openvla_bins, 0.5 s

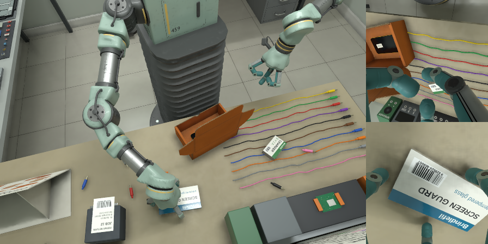R -48 296 895, 7 48 87, 99 -16 1, 113, tips 0 -65 147, 56 32 146, -56 32 146. L 301 -154 913, -21 60 77, 65 -50 57, 9, tips 0 0 147, 17 -10 108, -17 -9 109. Base. Camera 944, -7 -49 -87

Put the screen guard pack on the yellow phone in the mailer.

128 129 131 128 128 128 192 128 133 128 125 126 128 132 125 128 128 128 128 128 128 128 17 128 128 128 128 128 128 128 128 128 128 128 128
